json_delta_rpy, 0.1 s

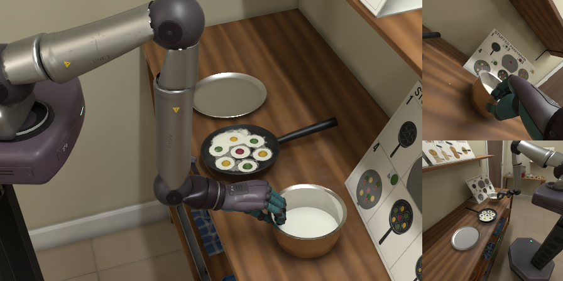R 547 24 69, 46 10 -88, 86 21 47, 4, tips 15 37 124, 18 57 125, 4 56 125, -12 59 121, -27 68 108. Camera 619 -1037 1120, -14 77 -62, 99 12 -7

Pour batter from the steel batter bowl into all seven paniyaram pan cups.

{"arm": {"position": {"x": -0.6, "y": 0.0, "z": 13.7}, "grip": 0.47, "thumb": {"thumb_x": 0.1, "thumb_y": -12.1, "thumb_z": -0.1}, "index": {"index_x": 0.9, "index_y": 10.8, "index_z": -0.2}, "middle": {"middle_x": 0.0, "middle_y": 10.8, "middle_z": -0.2}, "ring": {"ring_x": 0.0, "ring_y": 9.4, "ring_z": 0.3}, "little": {"little_x": -0.2, "little_y": 8.9, "little_z": -0.5}}}
